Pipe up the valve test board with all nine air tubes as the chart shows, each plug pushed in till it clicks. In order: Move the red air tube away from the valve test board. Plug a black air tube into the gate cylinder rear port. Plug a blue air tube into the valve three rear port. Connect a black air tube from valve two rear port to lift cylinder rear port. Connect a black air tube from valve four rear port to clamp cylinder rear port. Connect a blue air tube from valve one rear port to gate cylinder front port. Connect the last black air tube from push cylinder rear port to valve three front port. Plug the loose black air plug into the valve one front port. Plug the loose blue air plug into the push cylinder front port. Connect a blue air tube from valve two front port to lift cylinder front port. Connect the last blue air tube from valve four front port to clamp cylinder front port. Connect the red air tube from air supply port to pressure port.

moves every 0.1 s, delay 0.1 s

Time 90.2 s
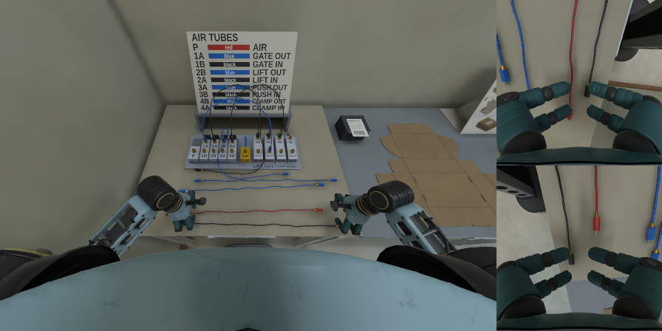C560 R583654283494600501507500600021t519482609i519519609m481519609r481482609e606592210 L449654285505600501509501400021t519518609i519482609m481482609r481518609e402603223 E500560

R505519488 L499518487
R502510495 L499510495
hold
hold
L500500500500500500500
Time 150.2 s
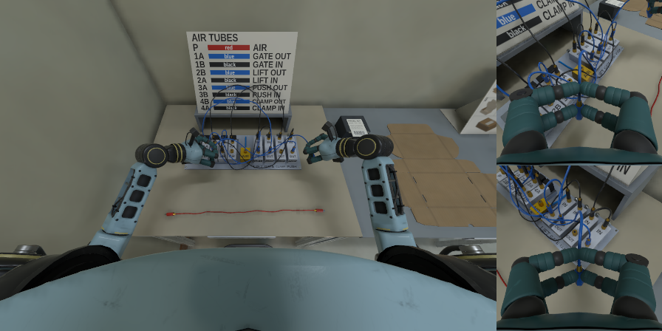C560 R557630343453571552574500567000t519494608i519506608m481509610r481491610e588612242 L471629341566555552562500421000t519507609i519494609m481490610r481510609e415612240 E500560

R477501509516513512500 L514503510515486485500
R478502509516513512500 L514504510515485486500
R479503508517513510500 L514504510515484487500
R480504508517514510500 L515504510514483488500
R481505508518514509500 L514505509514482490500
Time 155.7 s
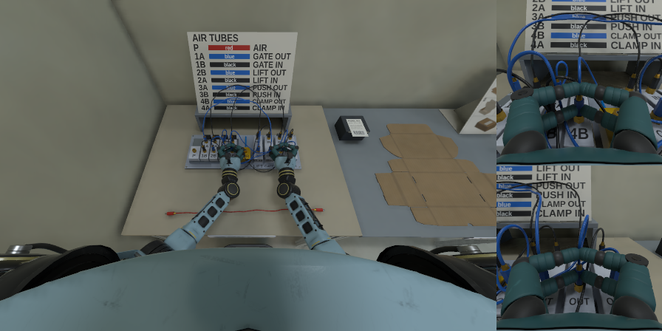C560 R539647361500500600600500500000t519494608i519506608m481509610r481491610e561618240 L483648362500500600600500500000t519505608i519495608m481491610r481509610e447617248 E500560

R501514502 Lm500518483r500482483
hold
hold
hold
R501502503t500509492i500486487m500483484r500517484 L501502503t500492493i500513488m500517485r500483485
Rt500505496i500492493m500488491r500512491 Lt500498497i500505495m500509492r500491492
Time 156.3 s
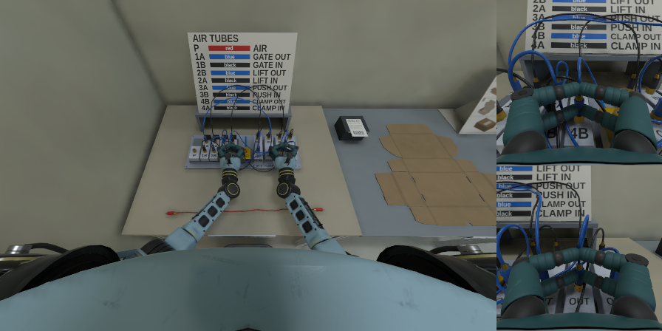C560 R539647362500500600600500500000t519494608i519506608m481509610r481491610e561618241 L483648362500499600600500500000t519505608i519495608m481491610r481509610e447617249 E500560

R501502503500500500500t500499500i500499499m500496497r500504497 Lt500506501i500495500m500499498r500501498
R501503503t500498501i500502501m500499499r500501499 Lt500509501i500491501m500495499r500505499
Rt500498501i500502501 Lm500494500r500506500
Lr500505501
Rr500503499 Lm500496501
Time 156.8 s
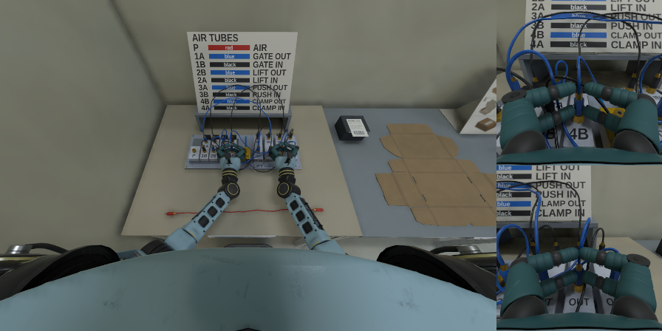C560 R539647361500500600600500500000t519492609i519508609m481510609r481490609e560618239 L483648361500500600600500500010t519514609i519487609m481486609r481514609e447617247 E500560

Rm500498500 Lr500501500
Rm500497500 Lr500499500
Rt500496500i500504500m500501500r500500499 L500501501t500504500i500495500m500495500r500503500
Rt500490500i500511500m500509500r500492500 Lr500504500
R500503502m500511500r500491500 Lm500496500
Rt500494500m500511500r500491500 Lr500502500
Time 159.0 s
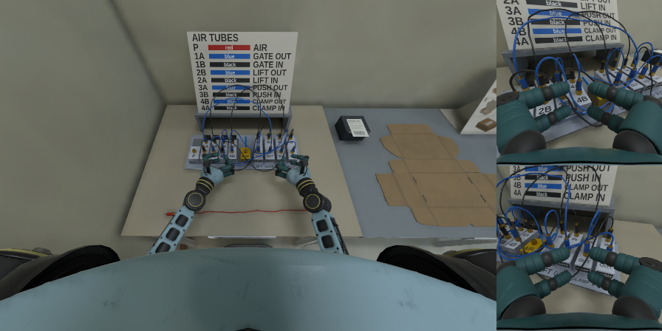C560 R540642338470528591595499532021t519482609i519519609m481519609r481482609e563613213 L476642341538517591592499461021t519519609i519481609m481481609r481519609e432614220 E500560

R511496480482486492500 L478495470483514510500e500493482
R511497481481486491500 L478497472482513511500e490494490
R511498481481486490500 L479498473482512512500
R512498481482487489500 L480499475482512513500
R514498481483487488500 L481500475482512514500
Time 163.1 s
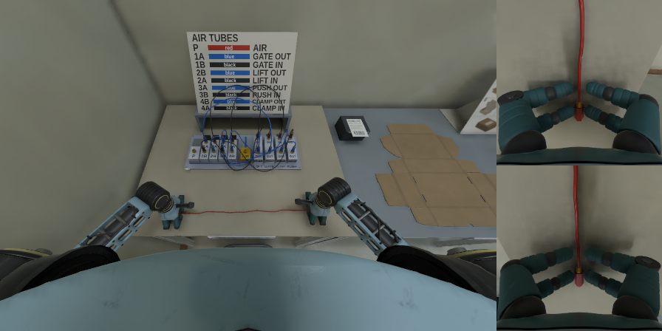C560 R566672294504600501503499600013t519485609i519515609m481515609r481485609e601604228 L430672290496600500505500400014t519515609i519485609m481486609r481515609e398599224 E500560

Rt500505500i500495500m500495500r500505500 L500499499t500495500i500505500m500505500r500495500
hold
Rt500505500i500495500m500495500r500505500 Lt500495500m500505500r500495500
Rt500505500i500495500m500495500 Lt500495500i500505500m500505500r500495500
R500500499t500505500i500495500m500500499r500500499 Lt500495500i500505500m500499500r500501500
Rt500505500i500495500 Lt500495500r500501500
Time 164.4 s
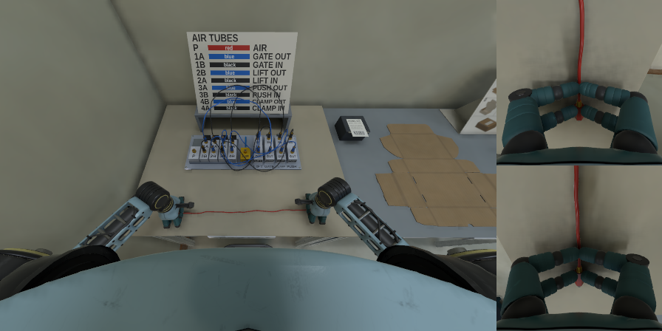C560 R566672294504600501503499600000t519494609i519506609m481509609r481490609e601604228 L430672290496600500505500400000t519506608i519493608m481491609r481510609e398599224 E500560

Rt500503497r500508495 Li500505496m500508495r500493495
R500499499t500504497i500494495m500491494 Lt500496497i500506496r500492495
R500495499r500509494 L500496499m500509494r500491494
R500489499i500493495m500490494 L500489499t500495497i500507495
R499478500500500502500t500505497m500489493r500510493 L500477500500496499500t500495496m500510493r500490493
R497467501500501504500t500505496i500492494m500489492r500511492 L501466503500492498500t500494496i500508494
R491456504501504510500i500491493m500488491r500512491 L502456508501486495500m500511492r500489492
R484450508501507515500t500506496 L503450513501482492500t500494495i500509493m500512491
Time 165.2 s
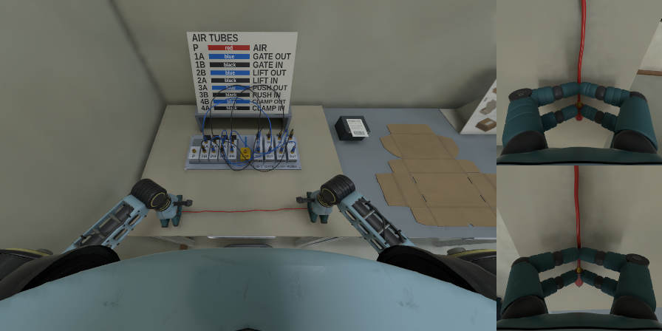C560 R566666294502600501503499600000t519494608i519506608m481509610r481490610e602603228 L430665291497600500509500400000t519506608i519493608m481491609r481510609e397598224 E500560

R477452512502511518500t500506495i500490492m500487490r500513490 L504449519502480489500r500488491
R473458515502513519500 L505453523503480487500t500493495i500510492
R471467518503514519500t500507494i500489491m500486489r500514489 L506459526504481486500m500513490r500487490
R470473520504515520500m500486488 L507464528505481486500t500493494i500511491m500514489r500486489
R470478521505515519500i500488490m500485488r500515488 L509469530507481486500t500492494
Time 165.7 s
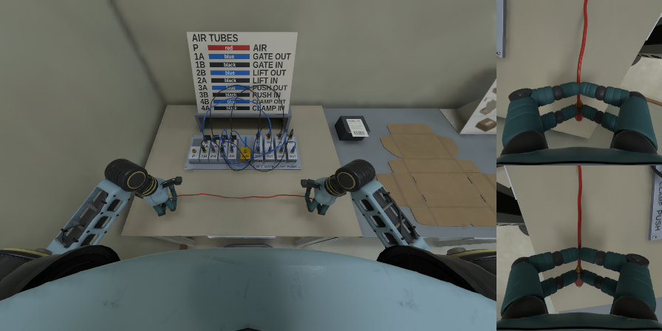C560 R557647300479598505518499598000t519494608i519506608m481509610r481490610e600604228 L432646299512599505535500406000t519506608i519493608m481491609r481509609e398600225 E500560

R469481522506515519500t500508493m500485487 L510473531508481486500t500492493i500512490m500515488r500485488
R469484523507515519500i500487489m500484487r500516487 L510477532509481486500i500513489
R469486524508515519500m500484486r500517486 L509480532509481487500t500491493m500516487r500484487
R469487525509515519500t500509493i500486488 L509484532510481487500t500491492i500514488m500516486r500484486
R469489526510514518500t500509492i500486487m500483485r500517485 L510486531511481488500m500517486
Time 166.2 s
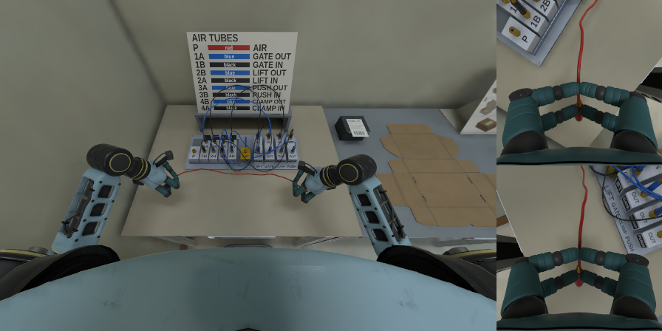C560 R543639309456588519539500592000t519494608i519506608m481509610r481490610e591610229 L436635312528594520559500419000t519506608i519494608m481491609r481509609e404605230 E500560

R469490526511514518500m500482484r500518484 L510489530512482488500t500490492i500515487m500517485r500483485
R469492526512513518500t500510491i500485486 L509491530513482489500t500490491m500518484
R470493526513513518500m500482483r500519483 L508494529513482489500i500515486r500482484
R470494526513512518500 L508496528514482490500
R471495526514512517500 L507498526515483490500
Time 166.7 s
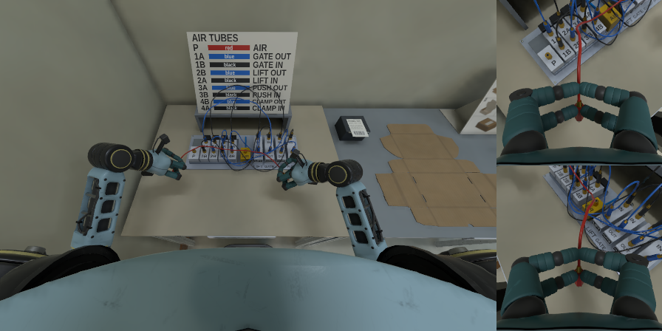C560 R530635321441570541557500582000t519494608i519506608m481509610r481491610e579614226 L440630326535583543578500438000t519506608i519494608m481491609r481509609e413610231 E500560

R471496525515512517500 L507499525516483491500
R472497525515512516500 L505501523517483492500
R472498524516513516500 L504502522518484492500
R472499524516513515500 L503503520519485493500
R473500524517514514500 L502504519519485493500
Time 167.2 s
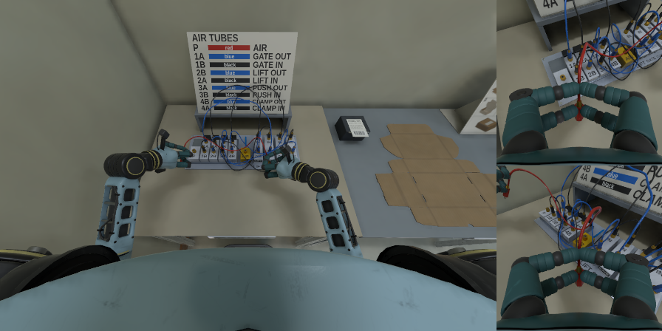C560 R517632333436544563570500572000t519494608i519506608m481509610r481491610e566616224 L443629338531567568591499458000t519506608i519494608m481491609r481509609e425614227 E500560

R473501523516514513500 L501505518520485494500
R474502523516515512500 L501506518520486495500
R476503523515517510500 L500508517521486496500
R477504523514519508500 L499509516521487496500
R480507522512521506500 L498510516522487497500
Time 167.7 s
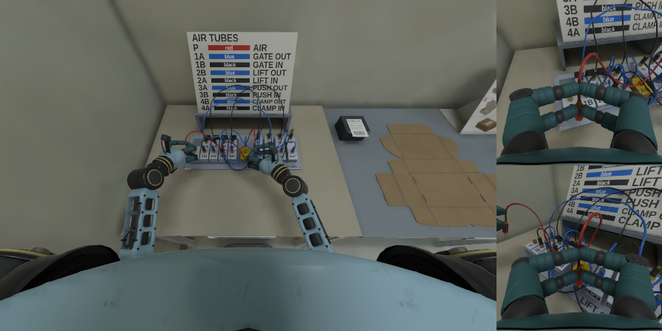C560 R506632344445516582583500556000t519494608i519506608m481509610r481491610e558617227 L443631347521543588597499477000t519506608i519494608m481491609r481509609e437616223 E500560

R483510521510523504500 L497511516522488498500
R486513522507524502500 L496513518522488498500
R488514523505523501500 L495516519522489499500
R490515522503520500500 L494519519518491499500
R493515519502515500500 L495520518514494500500
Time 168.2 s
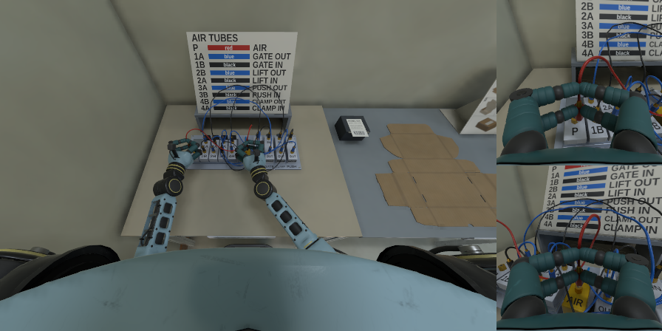C560 R499636355473501596596501527000t519494608i519506608m481509610r481491610e556617240 L441635355506513599600499494000t519506608i519494608m481491609r481509609e437616225 E500560

R496511513500509500500 L497514512508496500500
R499505506500505500500i500485486 L500507506504498501500
hold
hold
hold
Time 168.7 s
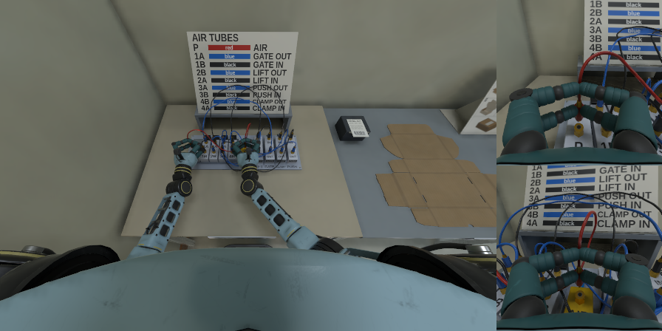C560 R498640360487499599599500513000t519494608i519506608m481509610r481491610e548616247 L440640360500500600600500500000t519505608i519494608m481491609r481509609e432617232 E500560

Rm500481483
hold
hold
L501498499
hold
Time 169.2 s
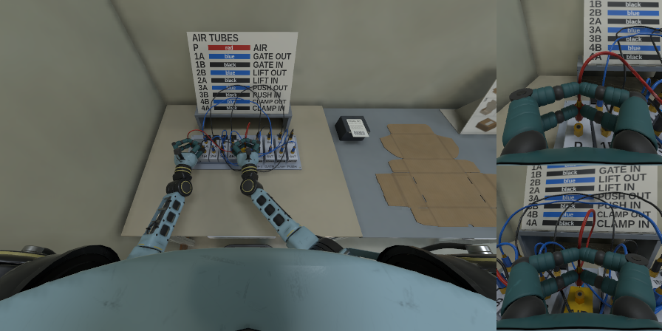C560 R498640360487499599599500513000t519494608i519506608m481509610r481491610e548616247 L440640360500500600600500500000t519505608i519494608m481491609r481509609e433617233 E500560

hold
hold
R501506499 L501504499
R501512499 L500508498
R501514498 L500510498
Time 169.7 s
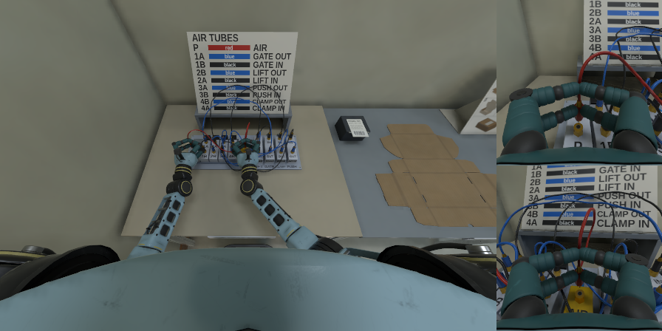C560 R498641360487499599599500513000t519494608i519506608m481509610r481491610e548616248 L440641360500500600600500500000t519505608i519494608m481491610r481509609e432617233 E500560

R501511499 L500509499
R501509499 L500508499
R501508499 L501508499
L501506499
hold
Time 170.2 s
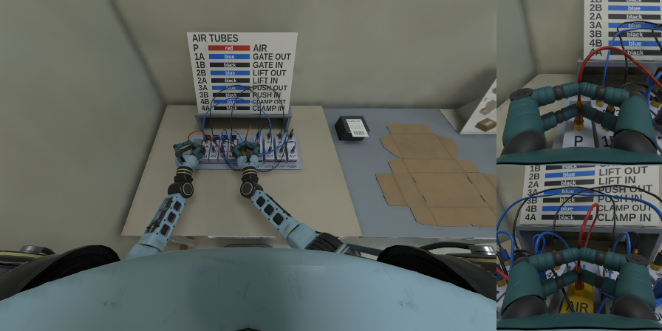C560 R498645361487498599599500513000t519494608i519506608m481509610r481491610e549615251 L439644361499499600600500501000t519505608i519494608m481491610r481509609e431617235 E500560

hold
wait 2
R500509501 L500508501
R500513503 L500512502
R500516503 L500515502
R500515504 L500516502
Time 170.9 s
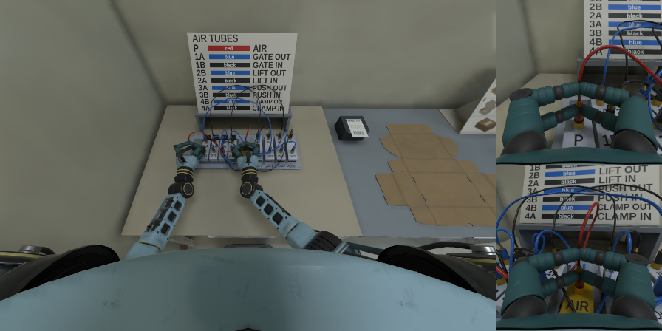C560 R497646361487499599599500513000t519494608i519506608m481509610r481491610e548615253 L439645362499499600600500501000t519505608i519494608m481491610r481509609e430617237 E500560

hold
R500513502
L500512502
hold
hold
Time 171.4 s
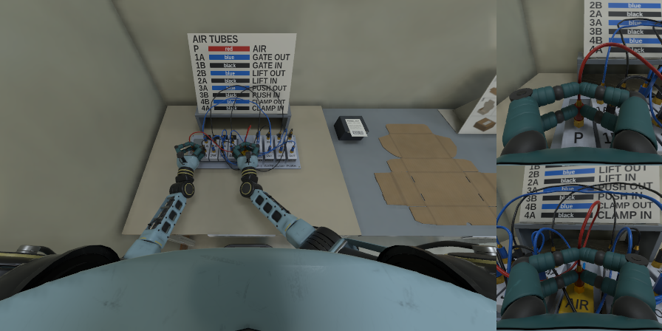C560 R497647363487498599599500513000t519494608i519506608m481509610r481491610e547615257 L439646363499498600600500501000t519505608i519494608m481491610r481509610e429617240 E500560

R500507502t500508493i500487488m500483485r500516485 L500506502t500492492i500513488m500516485r500484485
R500502502t500500497i500496494m500493492r500507492 L500501502t500500497i500504495m500507492r500493492
R500500502t500491501i500508500m500505498r500495498 L500500501t500509500i500492500m500495498r500505498
R500500500t500489501i500513501m500510499r500491499 L500500500t500511502i500487502m500491500r500509500
R502498489t500490502m500510501r500490501 L500499492t500511503m500490501r500510501
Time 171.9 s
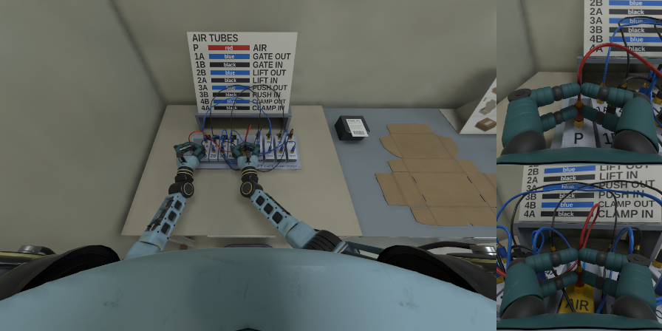C560 R498646361487500599599500513003t519489607i519508607m481511608r481489608e548615252 L439646361500501600600500500003t519511607i519491607m481489608r481511608e430616237 E500560

R505494475501500500500m500508501r500492501 L500497482t500506501m500493501
R513488461m500503501r500497501 L500492469m500497500r500503500
R522481454e525506450 L499486463i500499500
R533477455m500499500r500501500 L497481462
R541476460 L494479463
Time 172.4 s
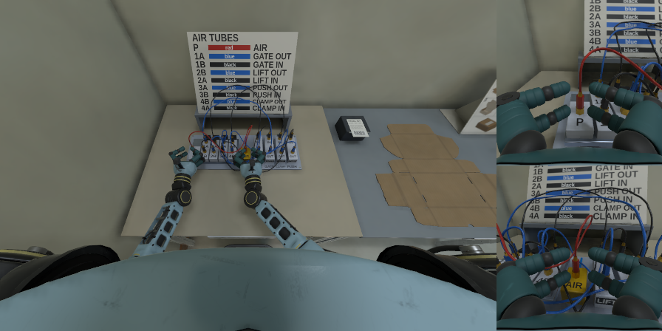C560 R502642349487500599599500513020t519482609i519518609m481519609r481481609e553617240 L439644351500500600600500500021t519519609i519482609m481481609r481519609e430616228 E500560

R547476466 L492477465
R550477470 L490476465
R552477472 L489474467
R552478474 L487474468
R545481479 L489477474
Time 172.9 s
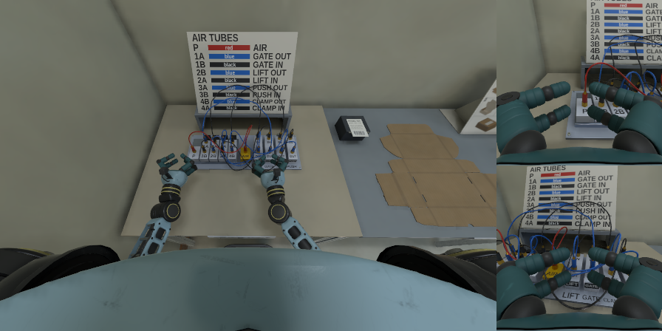C560 R522633336486500599599500514021t519482609i519518609m481519609r481481609e567615220 L435634337500501600600500500021t519519609i519482609m481481609r481519609e428611211 E500560

R536485484 L491482480
R522491491 L494490489
L497496495
hold
hold
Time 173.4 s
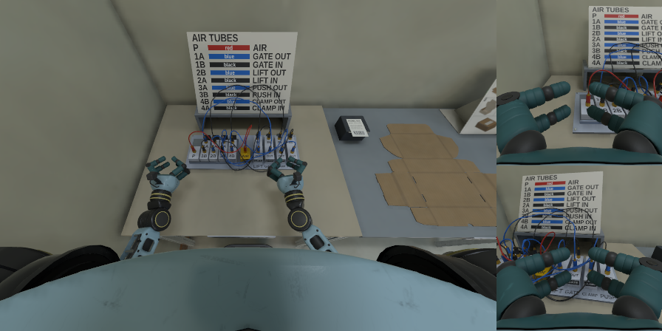C560 R533628331487499599599500513021t519482609i519518609m481519609r481481609e577610212 L432628331500500600600500500021t519519609i519482609m481481609r481519609e426606203 E500560

hold
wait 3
R501501500
hold
hold
hold
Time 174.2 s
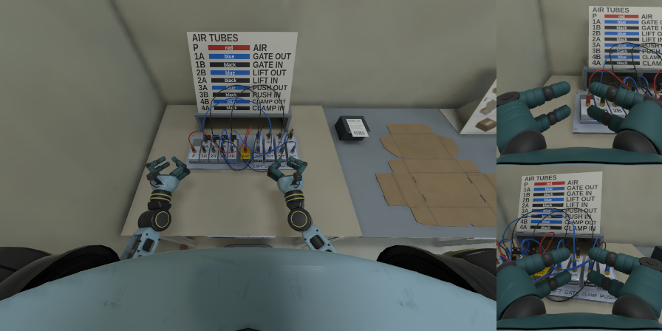C560 R533629331487499599599500513021t519482609i519518609m481519609r481481609e577610212 L432628331500500600600500500021t519519609i519482609m481481609r481519609e426606203 E500560

hold
hold
hold
hold
hold
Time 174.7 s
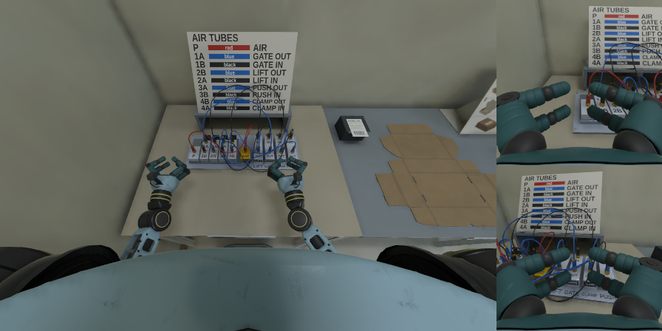C560 R533629331487499599599500513021t519482609i519518609m481519609r481481609e577610212 L432628331500500600600500500021t519519609i519482609m481481609r481519609e426606203 E500560

hold
hold
hold
hold
hold
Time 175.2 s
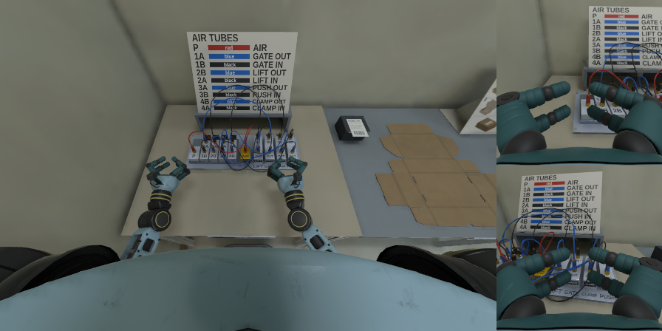C560 R533629331487499599599500513021t519482609i519518609m481519609r481481609e577610212 L432628331500500600600500500021t519519609i519482609m481481609r481519609e426606203 E500560

done
